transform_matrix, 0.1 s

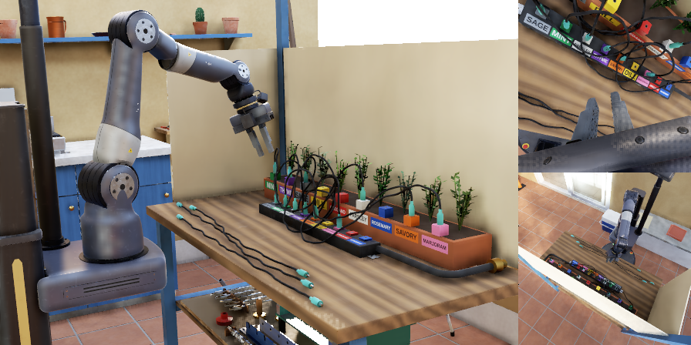R 521 82 231, 29 -21 -93, 66 -67 35, 20. Base. Camera -290 -1504 505, 44 88 -19, 89 -45 -4
matrix: 0.699 0.655 0.287 0.521 0.713 -0.669 -0.208 0.082 0.056 0.351 -0.935 0.231; gripper: 0.020
base: 0.000 0.000 0.000

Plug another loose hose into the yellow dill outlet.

matrix: 0.647 0.726 0.233 0.502 0.760 -0.592 -0.268 0.031 -0.057 0.351 -0.935 0.226
